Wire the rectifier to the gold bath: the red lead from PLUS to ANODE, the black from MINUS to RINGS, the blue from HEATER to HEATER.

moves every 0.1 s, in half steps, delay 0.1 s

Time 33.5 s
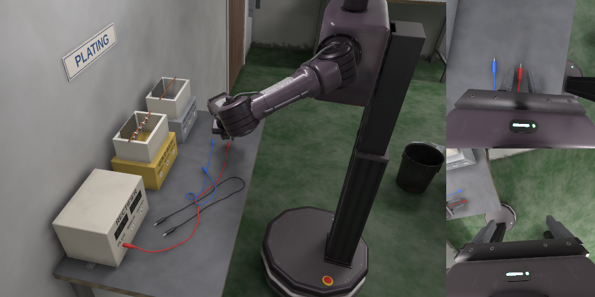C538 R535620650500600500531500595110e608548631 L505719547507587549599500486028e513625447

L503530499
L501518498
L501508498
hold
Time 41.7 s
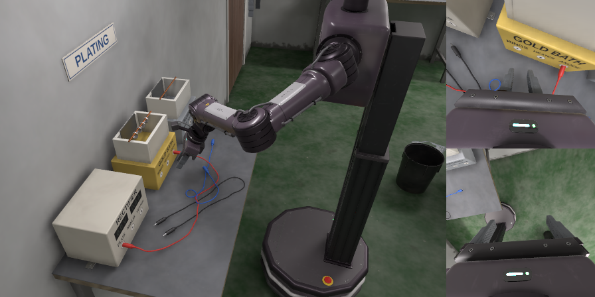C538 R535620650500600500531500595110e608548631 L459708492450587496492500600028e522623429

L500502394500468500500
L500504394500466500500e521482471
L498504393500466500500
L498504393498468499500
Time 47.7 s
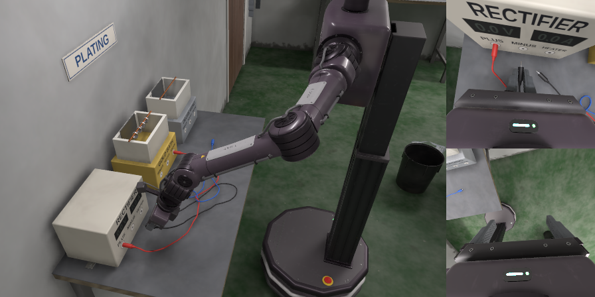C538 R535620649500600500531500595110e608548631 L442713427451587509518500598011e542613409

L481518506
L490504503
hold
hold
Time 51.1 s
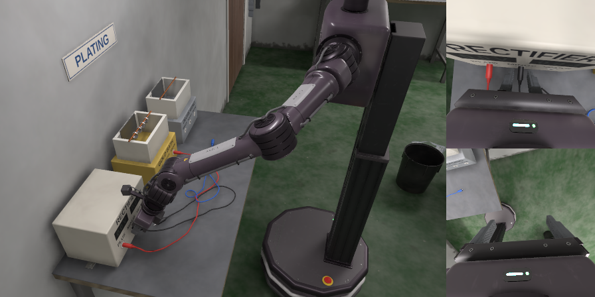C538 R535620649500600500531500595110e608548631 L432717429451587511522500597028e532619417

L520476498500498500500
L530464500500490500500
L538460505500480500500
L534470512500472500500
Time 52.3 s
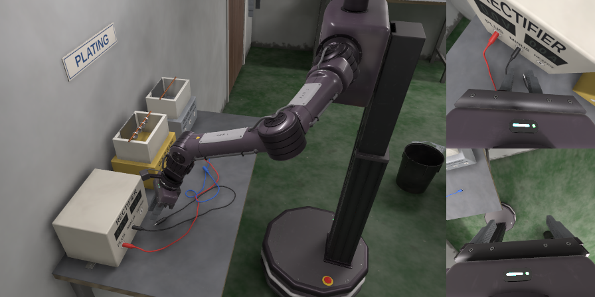C538 R535620649500600500531500595110e608548631 L444710438453587482464500593028e534616414

L517506523500464500500
L514504520500466500500
L514504515500470500500
L512504513500480500500
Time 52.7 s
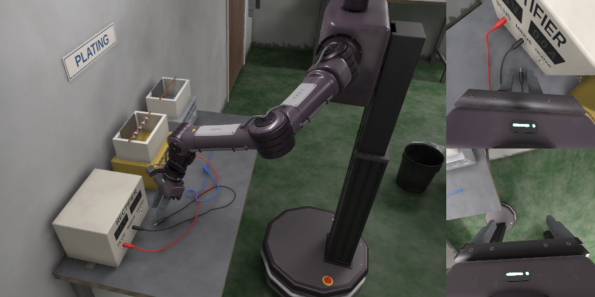C538 R535620650500600500531500595110e608548631 L447711442459587472443500582028e530619418

L508502507498488499500
L505500504
L502498501500498500500
hold
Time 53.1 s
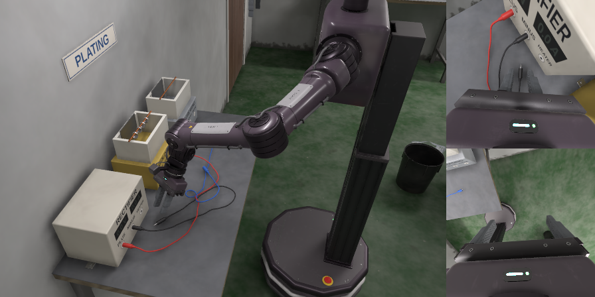C538 R535620650500600500531500595110e609548631 L448712444462587467434500576028e528621421

hold
L502506501
L500518500
L500534500
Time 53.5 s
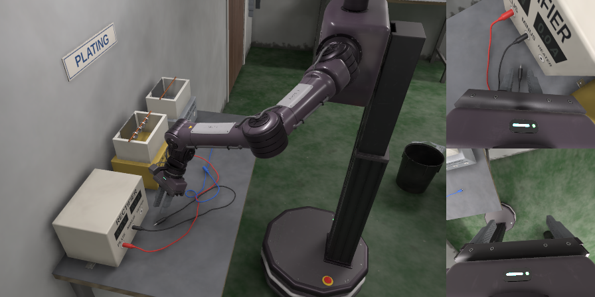C538 R535620650500600500531500595110e608548631 L448713444462587467434500575028e528621422

L498544499
L499544497
L501538498
L503528499
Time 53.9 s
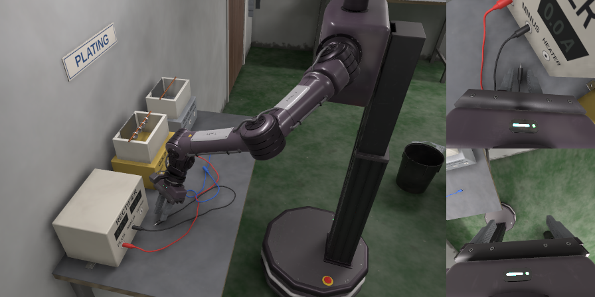C538 R535620650500600500531500595110e608548631 L447722444463587467434500575028e527625424

L504518501
L502508501
hold
hold
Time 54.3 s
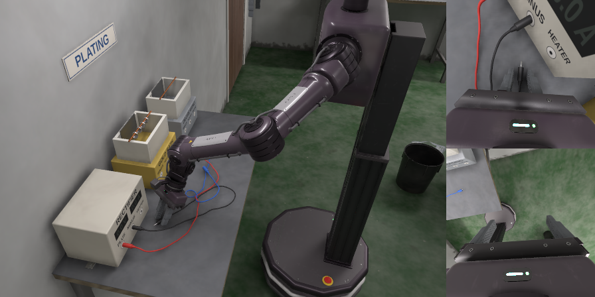C538 R535620650500600500531500595110e609548631 L447727443462587467434500575028e526627426

L502498501500500500472
hold
hold
hold
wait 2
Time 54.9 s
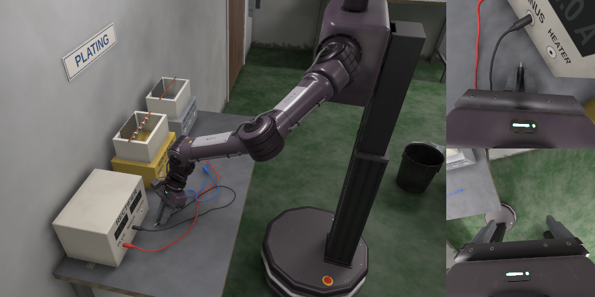C538 R535620650500600500531500595110e608548631 L447727443463587467434500575012e526627426

hold
hold
L503484499e493490502
L504468501
L504446506500504500500
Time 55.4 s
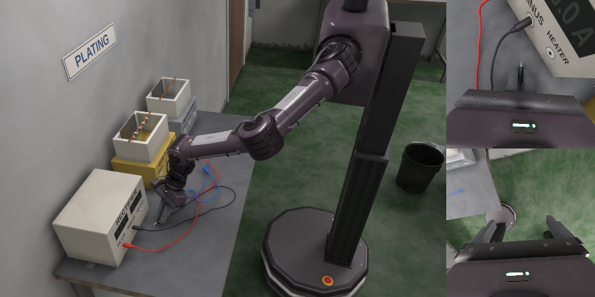C538 R535620650500600500531500595110e608548631 L447725443462587467434500575011e526626426

L506432513500510500500
L510436531500520500500
L515454548500530500500
L514472556500534500500
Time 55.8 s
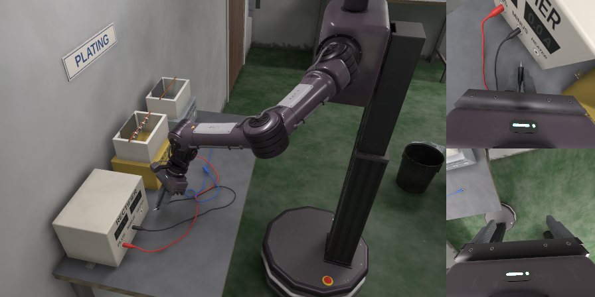C538 R535620649500600500531500595110e609548631 L449712449459587472444500583011e528621421

L515484558500534500500
L516490557500534500500
L519494555500536500500
L518496557502536501500
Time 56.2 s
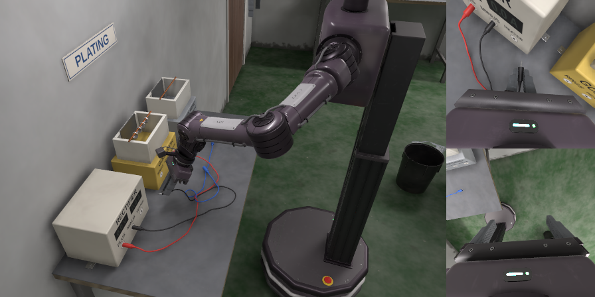C538 R535620650500600500531500595110e608548631 L452709463452587485471501596011e530619418

L518496557502536501500
L520498558500536500500e495494502
L518502557500534500500
L513506558500534500500
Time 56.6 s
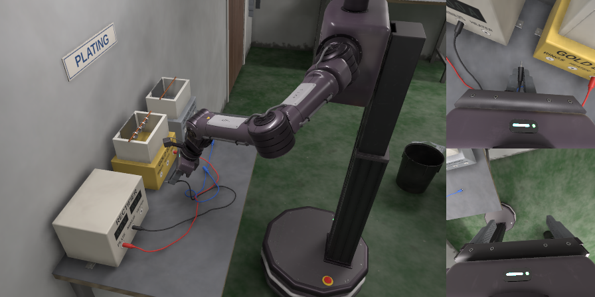C538 R535620650500600500531500595110e608548631 L456708474450587497495500600011e531618418

L509512558500534500500
L496524552502530501500
L483534543502522501500
L480530527500512500500
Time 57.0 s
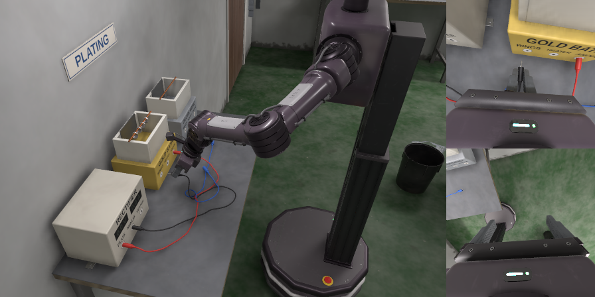C538 R535620650500600500531500595110e608548631 L456713486451587510519500598011e529620420

L483520511
L490508503
hold
hold
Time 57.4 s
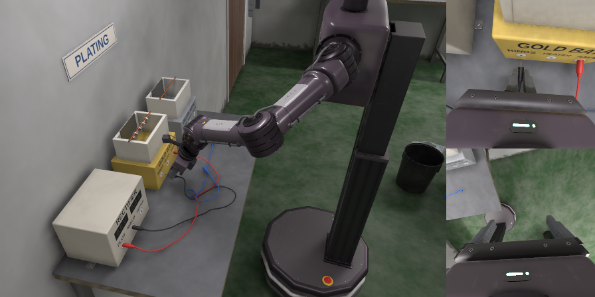C538 R535620650500600500531500595110e608548631 L452717489452587511522500597011e526623424

L503498497
L501498498
L494500500
L489500500
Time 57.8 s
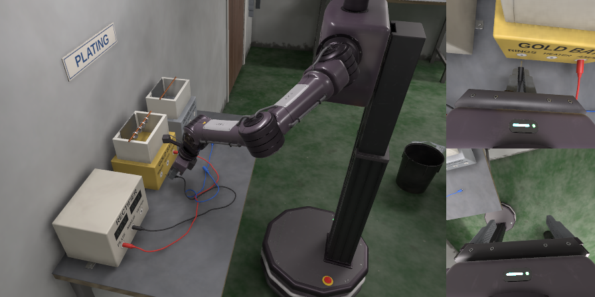C538 R535620650500600500531500595110e609548631 L452717489451587511522500598011e526623424

L489498502
L488498504
L486498504
L484496503
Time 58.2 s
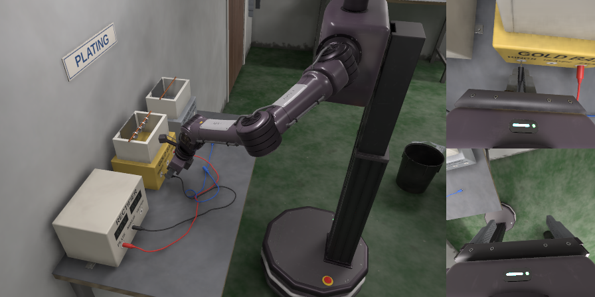C538 R535620650500600500531500595110e608548631 L449717490451587511522500598011e525624426

L482494502
L480492503
L477490505
L475490504
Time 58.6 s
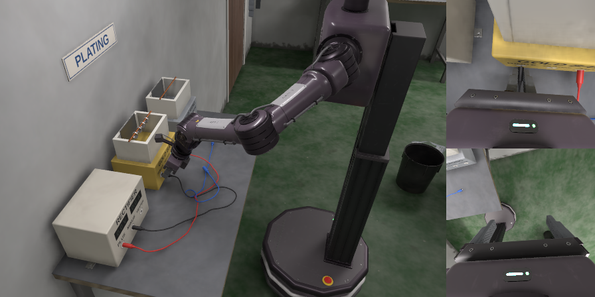C538 R535620650500600500531500595110e608548631 L446717490453588511523500597011e523624428

L477490505
hold
hold
L489492500
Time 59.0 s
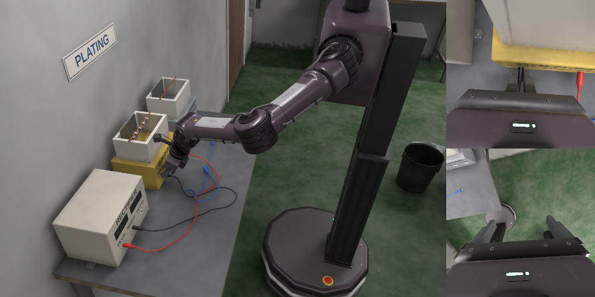C538 R535620650500600500531500595110e608548631 L446717490454588511523500597011e522625430

L496494499
L501496498
L504496499501500504517
L504496499e497496501
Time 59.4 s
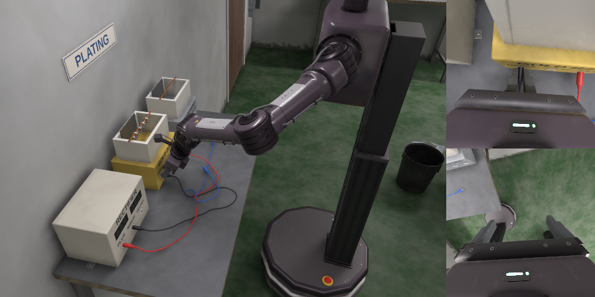C538 R535620650500600500532500595110e608548631 L446717490452587511522500597011e523625429

Le495494502
hold
hold
hold
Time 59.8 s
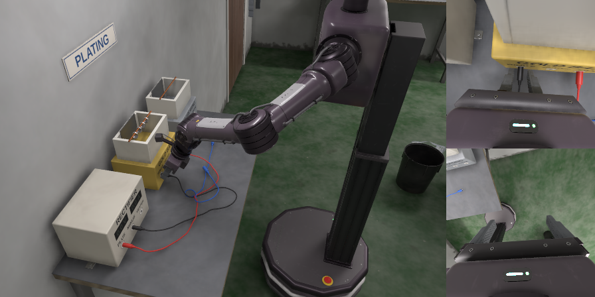C538 R535620650500600500531500595110e609548631 L446717491451587511523500597028e523624428

hold
L503500499
hold
L503500497
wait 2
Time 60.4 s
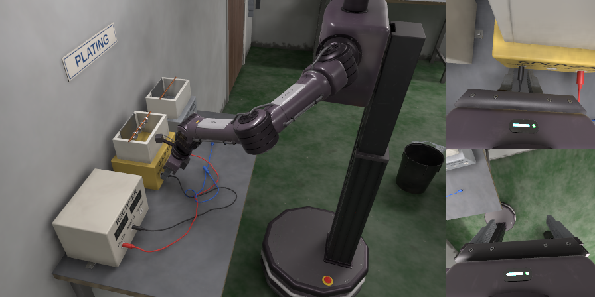C538 R535620650500600500531500595110e608548631 L446717490451587511523500597028e523624428

hold
L510488497
L520476497
L539464503502510501500
L556460509500520500500
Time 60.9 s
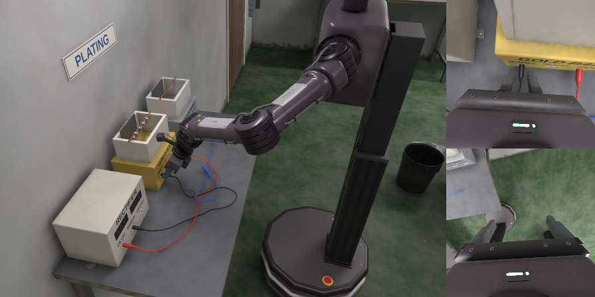C538 R535620650500600500531500595110e609548631 L448715490451587511523500597028e524623426

L558470516500528500500
L553484525500534500500
L549496530500536500500
L549502530500536500500
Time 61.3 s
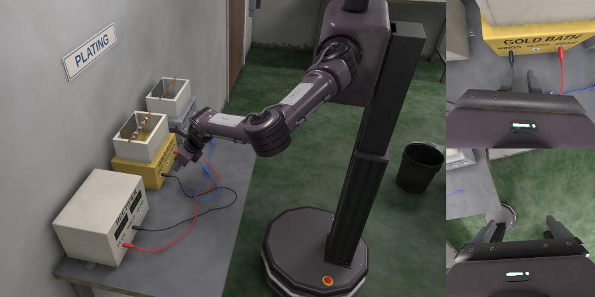C538 R535620650500600500532500595110e608548631 L461709494455587522545500589028e530618419

L549504530500536500500
L549506528500536500500
L549506528500538500500
L548508528500536500500
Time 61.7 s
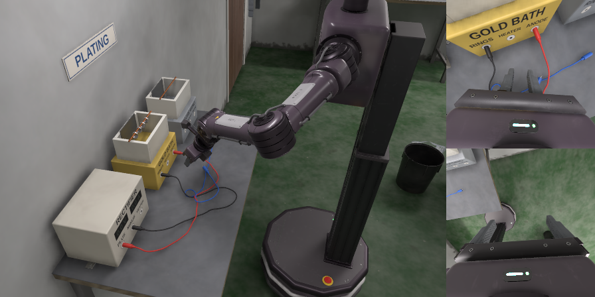C538 R535620650500600500531500595110e608548631 L470710500462587532566500576028e531618417

L546508527501534498500
L540508525501530498500e492496506
L530506517500522500500e494500506
L518502510502514501500e496502505
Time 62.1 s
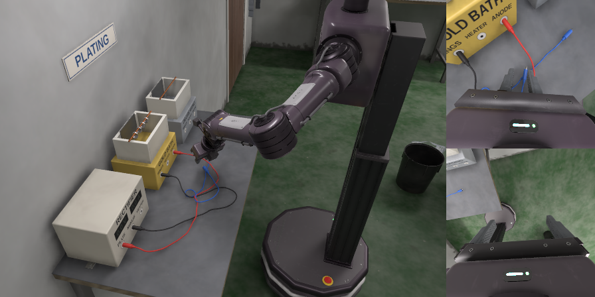C538 R535620650500600500531500595110e608548631 L480712506473587541583500556028e531618417

L511502504
hold
L503498499
hold
hold
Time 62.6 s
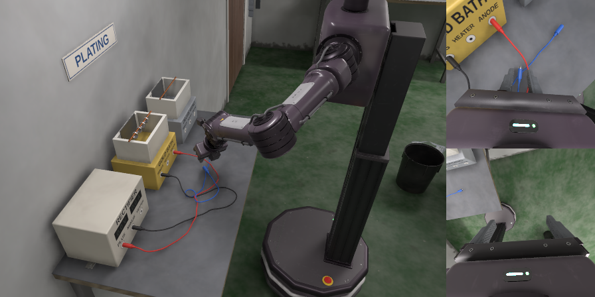C538 R535620650500600500531500595110e608548631 L482712508475586544586499551028e531618417

hold
hold
L500498500
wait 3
L503512499499500502493
L502528501
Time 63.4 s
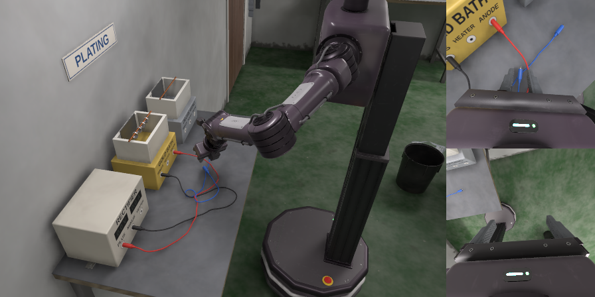C538 R535620650500600500531500595110e608548631 L482712508475586544586500551028e531618418

L502542501500502500500
L501552498
L501546498
L503530499
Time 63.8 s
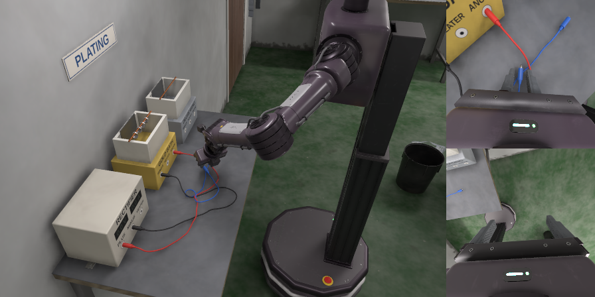C538 R535620650500600500531500595110e608548631 L482721508475587544587500550021e530622420

L503514499
hold
hold
L500498500500500500479
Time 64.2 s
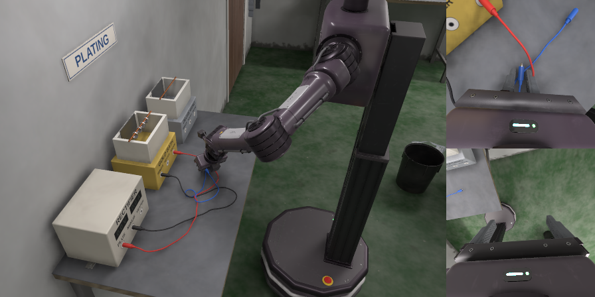C538 R535620650500600500531500595110e608548631 L482726508475586544587500550021e529624421

L500498500
hold
hold
hold
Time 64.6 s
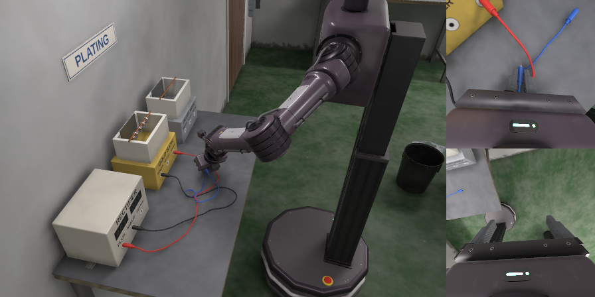C538 R535620650500600500531500595110e608548631 L482726508475587544587500550012e529624421

hold
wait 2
L503486499
L503472499
L498450493500498500500
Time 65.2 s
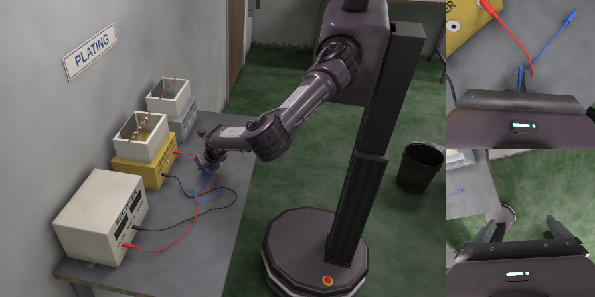C538 R535620650500600500531500595110e608548631 L482724508475586544587500550011e529623421

L491434482500494500500
L477440456500484500500
L463458430500474500500
L456474414500468500500
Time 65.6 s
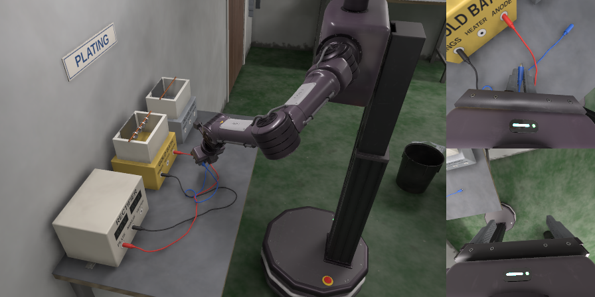C538 R535620650500600500531500595110e608548631 L478712501471587541582500557011e533618416

L454486409500466500500
L453490407500466500500
L453492407500466500500
L453496407500466500500
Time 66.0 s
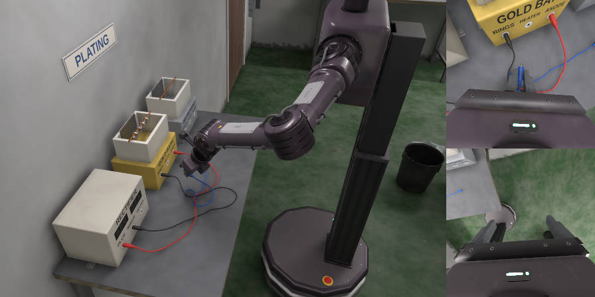C538 R535620650500600500531500595110e608548631 L467708480462587532564500577011e540613410

L453498407499466502500
L454500407499466502500
L454502407500466500500e498492499
L452508413500468500500
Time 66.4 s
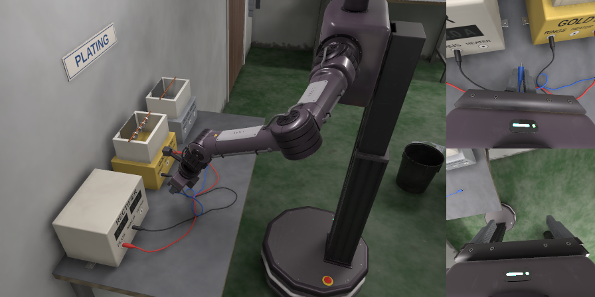C538 R535620650500600500531500595110e608548631 L457709459455587521542500591011e543611408

L449512422497472501500
L453524447498480499500
L454530473500486500500
L465528492
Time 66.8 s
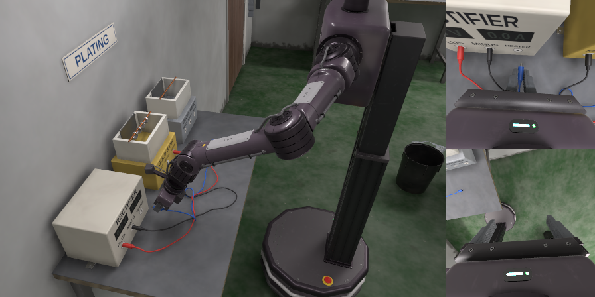C538 R535620649500600500531500595110e608548631 L445713445452587512524500597011e539612410

L480520502
L493508502
hold
hold
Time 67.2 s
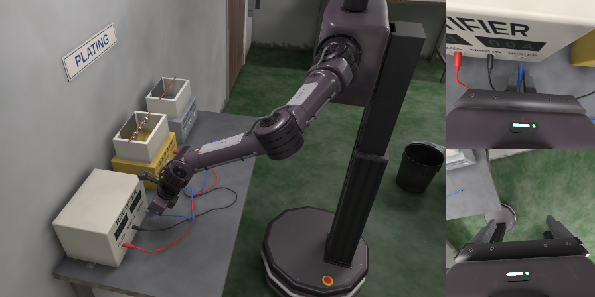C538 R535620649500600500531500595110e608548631 L441717444451587511522500597011e535616414

hold
L494496504
L487496506
L487496506
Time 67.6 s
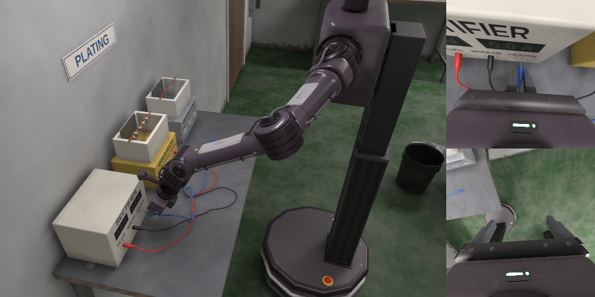C538 R535620649500600500531500595110e608548631 L440717445451587511522500597011e534616414

L488496504
L483494505
L481492506
L476490506
